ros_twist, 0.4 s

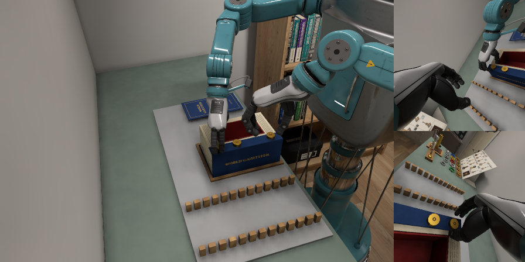R 534 51 135, 0 0 -100, 47 88 0, 39, tips 14 21 124, 24 72 125, 7 79 125. L 483 228 311, 0 0 -100, -90 43 0, 35, tips 16 -22 124, 24 -72 126, 7 -72 125. Base. Camera 756 698 748, -18 -75 -64, -96 28 -5

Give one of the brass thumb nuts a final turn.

right_twist: {linear: {x: -0.015, y: -0.001, z: 0.023}, angular: {x: 0.00, y: 0.00, z: 0.33}}
right_gripper: {position: 0.035}
right_thumb: {thumb_x: 0.000, thumb_y: 0.000, thumb_z: 0.000}
right_index: {index_x: 0.000, index_y: 0.000, index_z: 0.000}
right_middle: {middle_x: -0.002, middle_y: -0.007, middle_z: 0.001}
left_twist: {linear: {x: 0.000, y: 0.000, z: 0.000}, angular: {x: 0.00, y: 0.00, z: 0.00}}
left_gripper: {position: 0.035}
left_thumb: {thumb_x: 0.000, thumb_y: 0.000, thumb_z: 0.000}
left_index: {index_x: 0.000, index_y: 0.000, index_z: 0.000}
left_middle: {middle_x: 0.000, middle_y: 0.000, middle_z: 0.000}
cmd_vel: {linear: {x: 0.000, y: 0.000}, angular: {z: 0.000}}
